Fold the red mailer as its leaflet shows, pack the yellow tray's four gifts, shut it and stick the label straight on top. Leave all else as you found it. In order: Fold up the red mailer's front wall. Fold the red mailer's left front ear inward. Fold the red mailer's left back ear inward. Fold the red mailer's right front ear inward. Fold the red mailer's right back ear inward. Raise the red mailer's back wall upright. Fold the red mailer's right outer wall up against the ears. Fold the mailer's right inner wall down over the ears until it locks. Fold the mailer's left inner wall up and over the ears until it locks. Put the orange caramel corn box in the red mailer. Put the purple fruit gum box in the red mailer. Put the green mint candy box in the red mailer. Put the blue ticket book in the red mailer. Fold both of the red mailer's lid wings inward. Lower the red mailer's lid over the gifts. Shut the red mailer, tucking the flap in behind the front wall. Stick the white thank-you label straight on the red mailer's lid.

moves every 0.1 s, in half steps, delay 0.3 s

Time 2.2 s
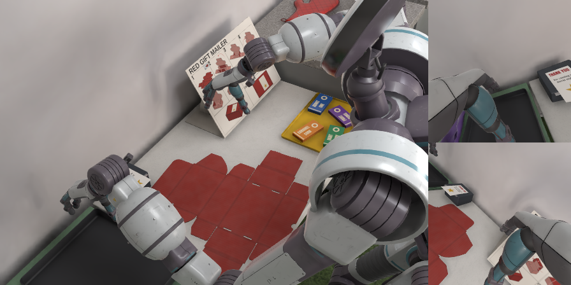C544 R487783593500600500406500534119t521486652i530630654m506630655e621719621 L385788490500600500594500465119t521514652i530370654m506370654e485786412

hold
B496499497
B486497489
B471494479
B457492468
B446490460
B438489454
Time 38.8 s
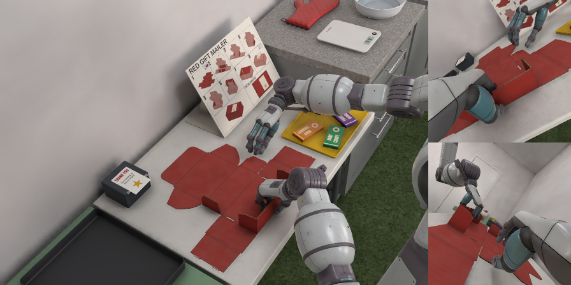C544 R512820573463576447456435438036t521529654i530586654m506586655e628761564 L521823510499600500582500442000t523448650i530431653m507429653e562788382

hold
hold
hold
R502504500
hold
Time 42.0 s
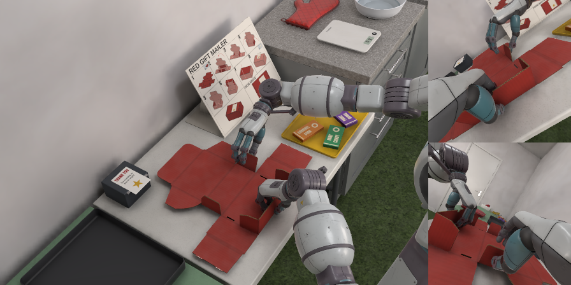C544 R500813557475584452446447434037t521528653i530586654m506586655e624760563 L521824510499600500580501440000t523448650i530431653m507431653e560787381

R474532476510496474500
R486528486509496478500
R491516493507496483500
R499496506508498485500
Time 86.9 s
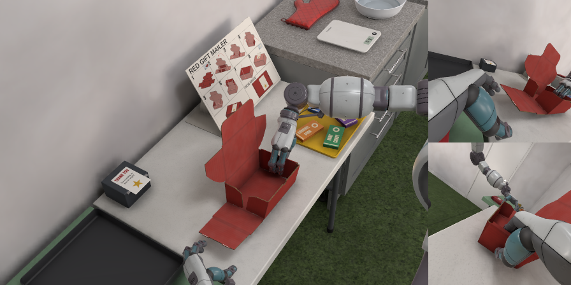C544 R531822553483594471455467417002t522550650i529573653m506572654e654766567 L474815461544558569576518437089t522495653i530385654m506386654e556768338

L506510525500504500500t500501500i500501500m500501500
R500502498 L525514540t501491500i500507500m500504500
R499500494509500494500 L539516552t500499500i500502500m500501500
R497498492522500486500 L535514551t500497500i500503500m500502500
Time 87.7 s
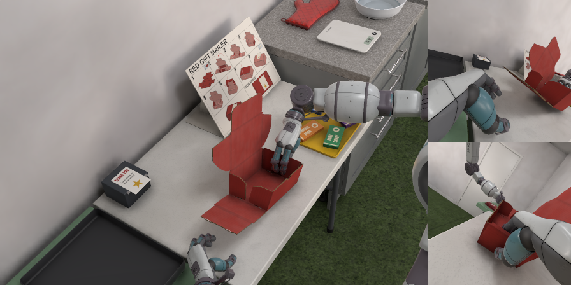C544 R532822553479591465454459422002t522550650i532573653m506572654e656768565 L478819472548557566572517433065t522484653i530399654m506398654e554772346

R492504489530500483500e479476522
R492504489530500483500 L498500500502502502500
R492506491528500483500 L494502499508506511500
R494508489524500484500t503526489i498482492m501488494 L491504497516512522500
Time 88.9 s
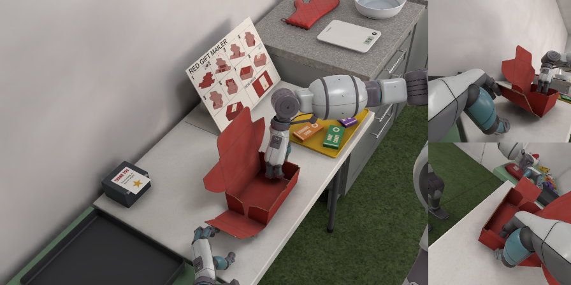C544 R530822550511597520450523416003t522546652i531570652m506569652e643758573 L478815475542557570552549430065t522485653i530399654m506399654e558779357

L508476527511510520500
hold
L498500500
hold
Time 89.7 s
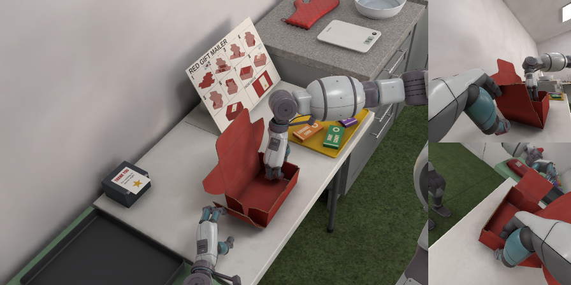C544 R530822549513597522451525417004t522545652i529569652m506569652e642758573 L481806483537557574527569433065t522485653i530399654m506399654e557782365

hold
Li501499499
hold
Rt504531487i500485494m500491496
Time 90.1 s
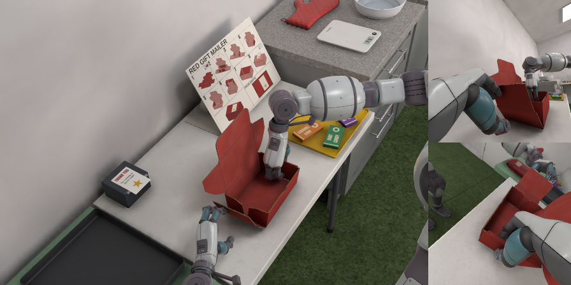C544 R530822549513597522451525417004t522545652i529569652m506569652e642758573 L481806483537557574527569433065t522485653i530399655m506399654e557782365

hold
R500510500498500500500t503524491i500489496m500493497 L496502490497498492500i500499500
R502508502491500506500t502519493i499492497m500495498 L493504473493492481500
R503508506485500509500t502515495i499495498m500496498 L489506457489486471500
R505506507483500509500t501513496i499496499m500497499 L490506451487482468500
R505504507485500509500t501510497i500497499 L491504455486482466500i499499500
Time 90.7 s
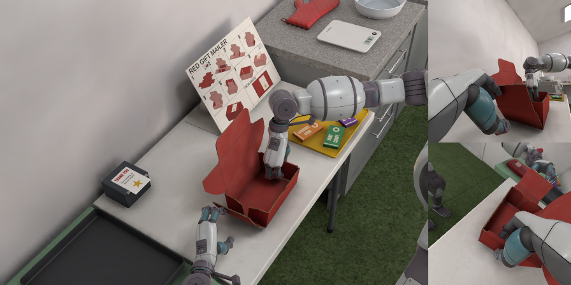C544 R530822549513597521450524417004t522545652i530570652m506569652e642758573 L481806482538557573530567432065t522485653i530399654m506399654e557782365

R505504507485500509500t501509498m501497499 L489502459486482466500
R503504508487500506500t501508498i500497499 L488498465487484468500e499474445
Rt501507498 L489496467487484468500e495470446
R502504502t501506498 L490494473487482468500i500501500e494468448
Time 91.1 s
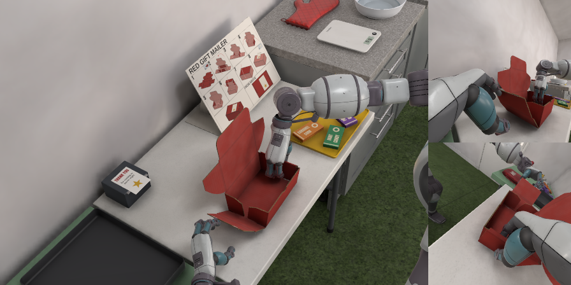C544 R531822550505599509449511415005t521546652i530572653m506571653e648759573 L479807472543554573554549432066t522485653i529398654m506399654e559778353

Rt501505498 L490492477489482467500e492468451
Rt501506498 L491482485489482467500t500504500i501497500m500496500e484462450
L495470495487484468500t500508500i501493500m500493500
L500456510487484468500t500510500i500490500m500490500
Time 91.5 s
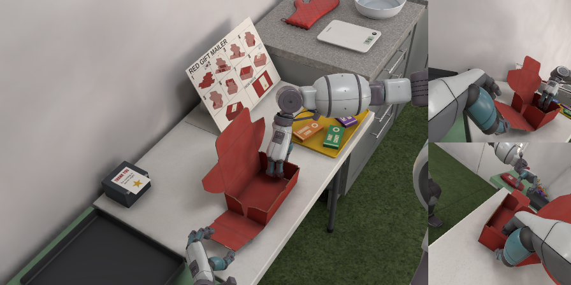C544 R531822550504600506449507414005t522546652i530572653m506571653e648759572 L477806467545551573569531435066t522485653i529398654m506399654e558773345

Rt500506499 L506454523487484468500t500511500i500489500m500490500
L515464544490486475500t500511500i500489500m500489500
L526482563t500511500i500489500m500489500
R500504500 L534500571t500508500m500492500
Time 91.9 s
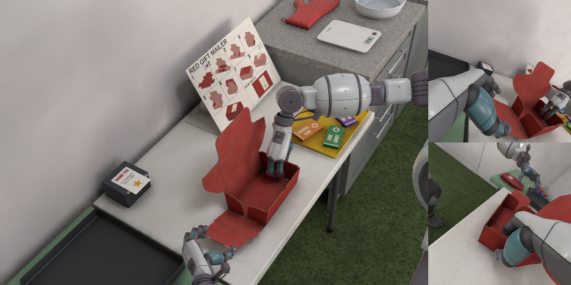C544 R531822550504600506449507414005t522546652i530572653m506571653e649760573 L476798467549546574582505443086t521495653i530388655m506388654e551761333

L531506564
L519504541i500499500
L509504519
hold
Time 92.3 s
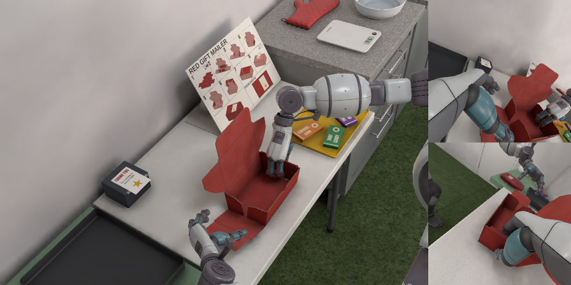C544 R531822550504600506449507414005t522546652i530572653m506571653e649760573 L482796479549545574584500445108t521506653i530377654m506378655e547759334

hold
L500500500
hold
hold
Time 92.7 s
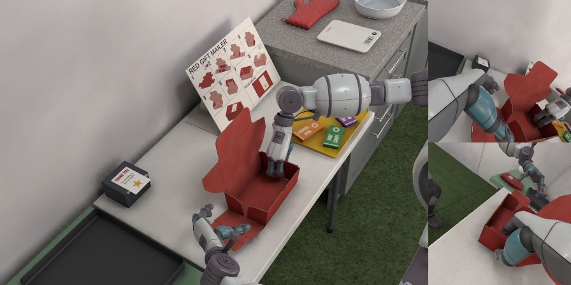C544 R531822550504600506449507414005t522546652i530572653m506571653e649760573 L483796482549546575584500445109t521507653i530377654m506377655e546761336

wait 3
Lt500502500i500498500m500499500
Lt500510497i500488495m500493497
Lt500523490i500479488m500480490
Lt500530482i500472481m500471483
Lt497525482i500475481m500472481
Lt499515486
Lt501506492m500492493
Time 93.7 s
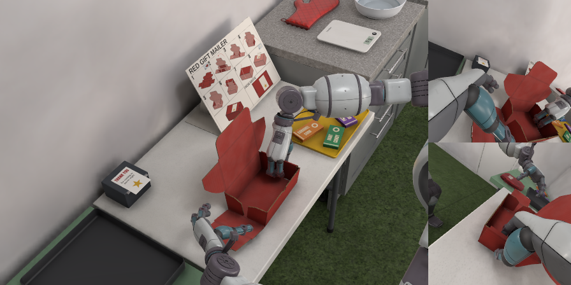C544 R531822550504600506449507414005t522546652i530572653m506571653e649760573 L483796482549546575584500445119t521524648i530361647m506363648e546761336

Lt502503497m500497498
Lt501501499
L506514509
L512538526500502500500
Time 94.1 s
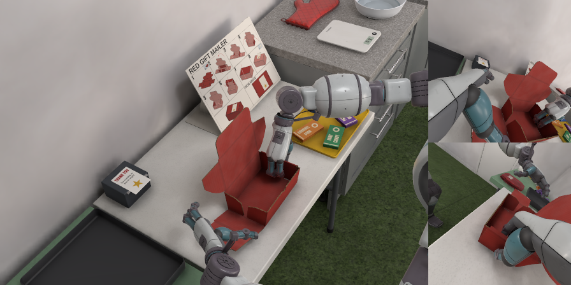C544 R531822550504600506449507414005t522546652i530572653m506571653e649760573 L483796482549546575584500445119t520544631i530341631m506341632e546761336

L522562545
L528576558500502500500
L535576567500502500500e512544559
L545568574
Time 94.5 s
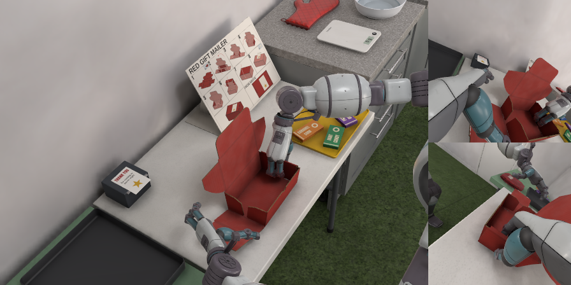C544 R531822550504600506449507414005t522546652i530572653m506571653e649760572 L485801485549545574583500444119t522545630i530340631m506340632e547763338

L545550576
L549538573
L543526564
L538518557
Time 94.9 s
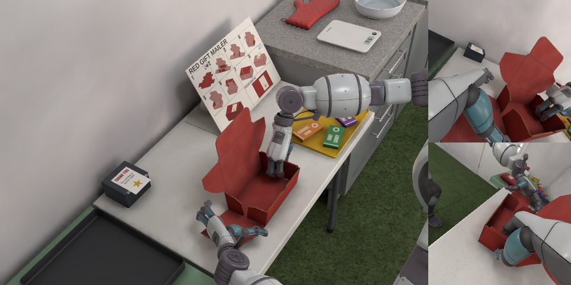C544 R531822550504600506449507414005t522546652i530572653m506571653e649760573 L494816501551545574582500443119t521545630i530340631m506340632e550774353

L530514546
L524510537
Rt501508498m500498500 L518506525
Ri500498500 L510504514
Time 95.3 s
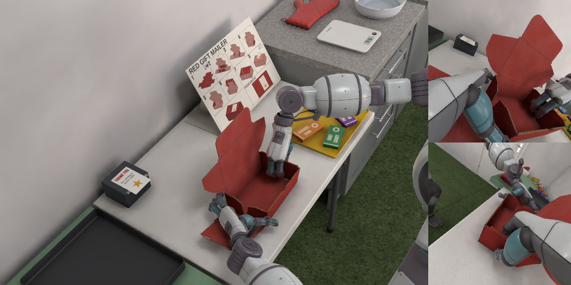C544 R531822551504600506449507414005t522545653i530572653m506570653e649760573 L502820512550545574582500443119t521545630i530340631m506340632e552778360

Ri500499500m499500500 Lm500504503
Lm500507507
L503502506m500510509
Lm500511510
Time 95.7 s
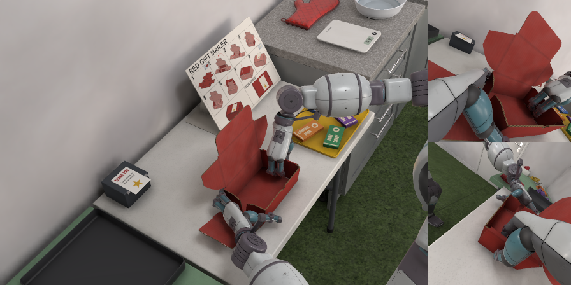C544 R531822551504600506449508414007t521543653i530570653m506569653e649759573 L503820515550545574583500444119t520545630i530338629m506341632e552779362

Lm500511509
Rt502511496 Lt501496504i500505504m500500499
R497504494498500502500
L505502503t501495504
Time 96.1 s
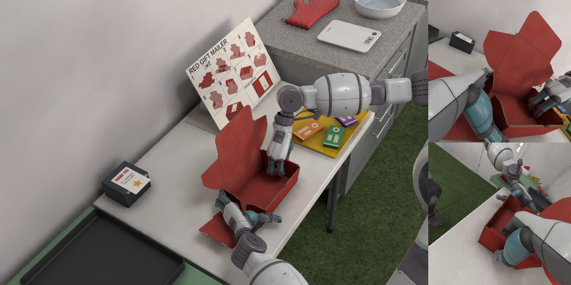C544 R531822551504600506449508414007t521543653i530570653m506569653e649759573 L503820515550545574583500444119t520545629i530338629m506349642e552779362

L502500500t502496503
Rt501511497 L500498498
Rt501512497 L497496496
L497496496
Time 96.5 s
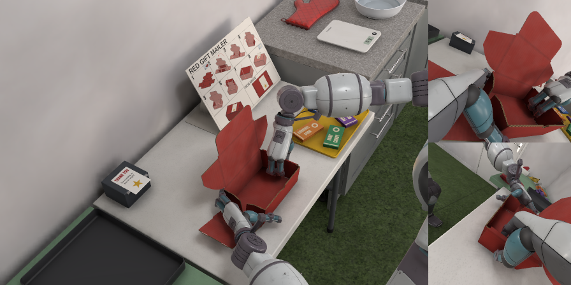C544 R531822551504600506449507415006t522543653i530570653m506569653e649760573 L503820515550545574583500444119t520544631i529339630m506348640e552779362

L497496494
L495496495
Rm501498500 L495496495
Rt501509498 L495498495
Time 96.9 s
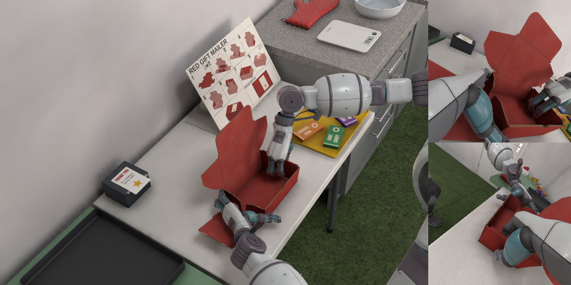C544 R531822551504600506449507414005t522545653i530571653m505569653e649760573 L503820514550545574583500444119t520544631i530340630m506348640e552778361

L497498494
L497498494t500497502m500502501
L497498496m500503501
Lt500496502i500503502m500504502
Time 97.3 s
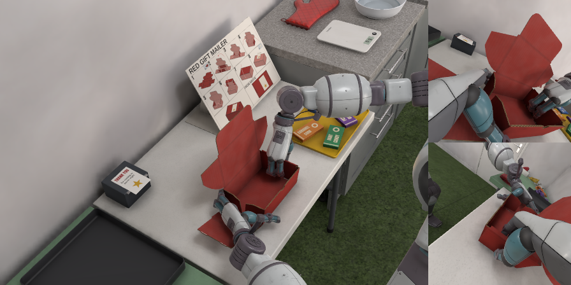C544 R531822551503600506449507414005t522545653i530572653m506570654e649760573 L502819513550545574583500444119t521543632i530341631m506348640e552778360

Li500503502m500504502
Lt500495503i500503502
Li500503502m500504502
Rm500497498 Lt499495504m500505502
Lt499495504i500503503
R500502498t500506498i500498500m500498499 Lt500494504i500504503m500506502
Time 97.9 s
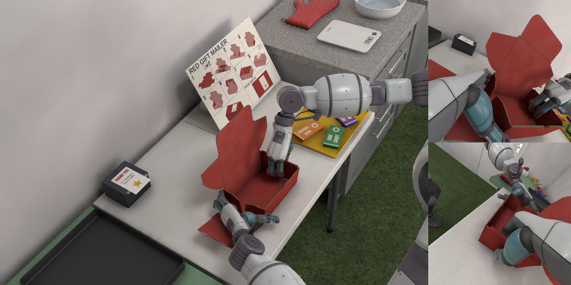C544 R531822551503600506449507414005t522546653i530572653m506570654e649760573 L502819512550545574583500444119t521541632i529343633m506350641e552777359

R499500496t500502499i500499500m500499500 Lt500493504i501506504m500507503
R497500494t500499500i500501500m500500501
R495498493m500501500 Lt500494504i501505504m501507503
R493496495500500502500i500502500m500502500 Lt499494503i500505503m501507502
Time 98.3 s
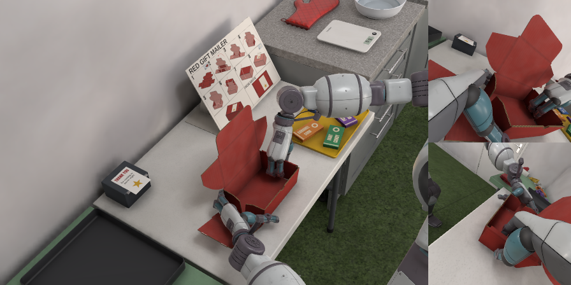C544 R531822550503600506449507414005t522545653i530572653m506570653e649760573 L502819512550545574583500444119t520538635i529344634m506351642e552777359

R486494502504502512500t500501500 Lt499494504m500507503
R479494509506506525500t500500499i500503500m500503500 Lt500494504i500504503m500508503
R474492512509508533500t499496499i500508500m500509500
R474492512510508535500t499494498i500511501m500512500 Lt500495503i501504503m501508503
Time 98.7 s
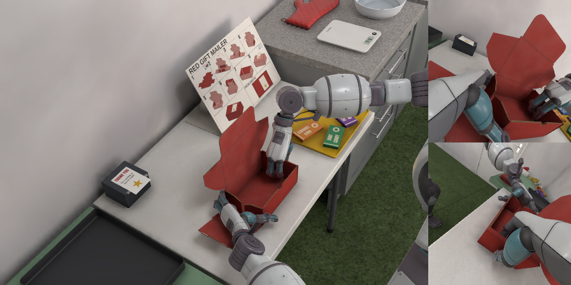C544 R530821550503600506449507414011t522541654i530573653m506572654e649760572 L501819512550545574583500444119t520534637i530348637m506353643e552777359

R472490513510508535500t499496498m500512500 Lt500495503i501504502m501507502
R474494514509508533500i500504501m500508500 Lt501493504i500507504m500502501
R481496509506506523500t499501499i500500501 Lt501490504i500509505m500504502
Rt500501500i500498500m500502500 Lt501489505i500509505m500505503
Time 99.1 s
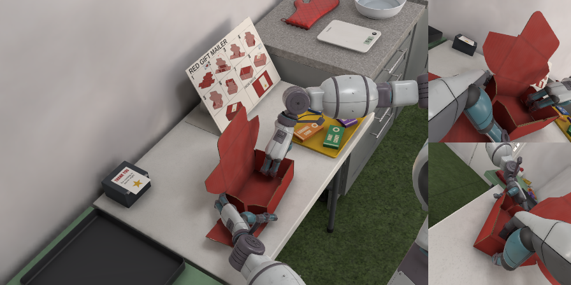C544 R525820552485598512444502417029t522532654i530581654m506581654e655762571 L502819512550545574583500444119t520529642i529351639m506360646e552777359

Rt501513498i500494498m500497499 Lt501489504i500507504m500505503
R500498498t503527494i500487496m500492498 Lt501491503i500505503m500505503
Rt505540488i500480494m500488497 Lt501491503i500505503m500506503
Rt505537488 Lt501494501i501502502m500504502
